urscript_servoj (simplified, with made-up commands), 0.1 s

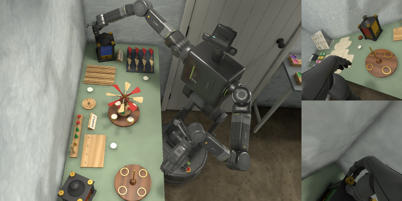R joints -8 109 -49 63 95 -43 87, 170 -855 177, 0 0 -100, -29 -96 0, 18, tips 12 31 124, 24 63 125, 6 64 125, -10 40 60, -21 39 54. L joints 56 39 -37 116 43 -103 45, 483 203 287, 0 0 -100, -100 0 0, 96, tips 15 12 123, 21 -106 124, 4 -106 125, -13 -107 122, -28 -104 102. Torso joints 362. Base. Camera 995 432 1521, -45 -37 -81, -74 67 10
right: servoj([-0.1366, 1.8987, -0.8536, 1.0959, 1.6582, -0.7465, 1.5203])
right: rq_move(208)
right: set_thumb([0.012, 0.031, 0.124])
right: set_index([0.024, 0.063, 0.125])
right: set_middle([0.006, 0.064, 0.125])
right: set_ring([-0.010, 0.040, 0.060])
right: set_little([-0.021, 0.039, 0.054])
left: servoj([0.9687, 0.6866, -0.6403, 2.0186, 0.7569, -1.7926, 0.7879])
left: rq_move(0)
left: set_thumb([0.015, 0.012, 0.123])
left: set_index([0.021, -0.106, 0.124])
left: set_middle([0.004, -0.106, 0.125])
left: set_ring([-0.013, -0.107, 0.122])
left: set_little([-0.028, -0.104, 0.102])
set_torso([0.362])
set_base([0.000, 0.000, 0.0000])

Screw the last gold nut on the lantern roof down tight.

right: servoj([-0.0480, 1.9183, -0.9662, 1.1362, 1.6730, -0.6237, 1.3903])
right: rq_move(199)
right: set_thumb([0.014, 0.029, 0.124])
right: set_index([0.024, 0.066, 0.125])
right: set_middle([0.006, 0.065, 0.124])
right: set_ring([-0.010, 0.040, 0.061])
right: set_little([-0.020, 0.039, 0.054])
left: servoj([0.9675, 0.6877, -0.6389, 2.0197, 0.7582, -1.7921, 0.7880])
set_base([0.000, 0.000, -0.0001])
